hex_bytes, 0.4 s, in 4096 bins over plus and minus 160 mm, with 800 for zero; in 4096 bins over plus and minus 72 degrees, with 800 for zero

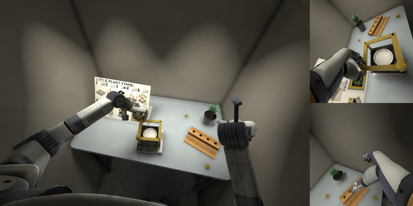R 351 487 310, 6 76 64, 99 0 -10, 96, tips 15 -12 123, 21 106 124, 4 106 125, -13 107 122, -28 104 102. L -84 639 440, -1 100 0, -93 -1 -36, 17, tips 15 -32 124, 24 -64 125, 6 -64 125, -10 -41 57, -22 -41 52. Base. Camera 1647, 0 75 66, 100 0 0

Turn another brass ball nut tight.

8008008008008008000008008008008008008008008008008008008008008008007F17FD8017FC7FFCBCFAB8008008008008008008017EF8037F57F07F27FC7F47F6800800800
